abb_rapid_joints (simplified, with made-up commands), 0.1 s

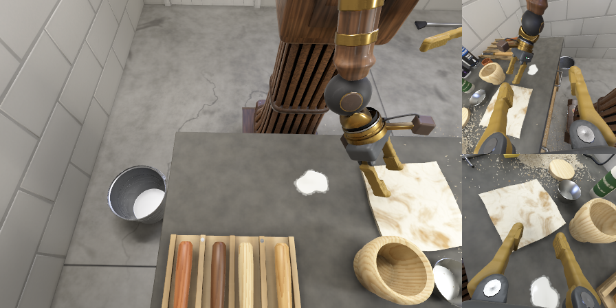R joints 124 -13 11 95 -66 28 -145, 563 18 928, 43 60 -68, 81 -59 -1, 56. L joints 121 69 52 137 101 11 -10, 389 107 1062, 34 -84 -43, -92 -40 3, 100. Torso joints 405. Camera 753 -300 1378, -46 0 -89, -2 100 1
T_ROB_R: MoveAbsJ [124.2,-12.9,10.6,94.6,-65.9,27.8,-145.4], v10, fine, tool0;
T_ROB_R: g_MoveTo 55.9;
T_ROB_L: MoveAbsJ [120.9,68.7,51.6,137.5,101.1,11.0,-10.0], v10, fine, tool0;
T_ROB_L: g_MoveTo 100.0;
Set_torso [405.5];

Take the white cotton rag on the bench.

T_ROB_R: MoveAbsJ [115.9,-14.7,14.1,83.6,-65.6,21.9,-145.7], v500, fine, tool0;
T_ROB_L: MoveAbsJ [120.8,68.6,51.5,137.5,100.9,10.9,-10.0], v10, fine, tool0;
